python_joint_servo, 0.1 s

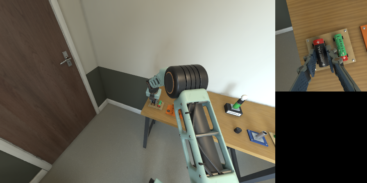R joints -40 54 0 80 -22 30 49, 583 389 40, 36 5 -93, 14 -99 0, 26. Torso joints 336. Base. Camera -9 179 699, 63 39 -67, 53 -85 0
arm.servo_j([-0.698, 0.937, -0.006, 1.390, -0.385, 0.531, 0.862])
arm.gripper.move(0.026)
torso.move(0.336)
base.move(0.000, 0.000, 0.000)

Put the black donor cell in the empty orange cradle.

arm.servo_j([-0.695, 0.906, -0.001, 1.397, -0.379, 0.555, 0.856])
arm.gripper.move(0.018)
